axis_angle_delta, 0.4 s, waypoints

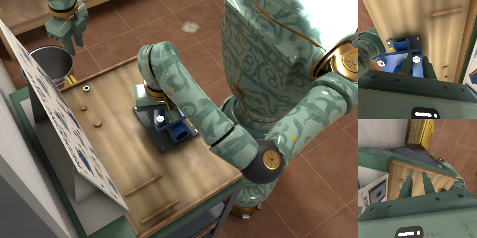R 565 -271 147, -1 -1 -100, -87 -49 1, 27. L 486 43 131, 1 0 -100, 92 -40 0, 27. Base. Camera 741 456 898, -33 -43 -84, -83 55 4

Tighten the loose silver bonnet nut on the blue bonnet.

right position: 0.0 0.0 0.1; rotation: 0.60 -0.37 0.70 0.3
left position: -0.2 0.1 0.0; rotation: -0.01 0.01 1.00 17.4
base: 0.0 0.0 0.0
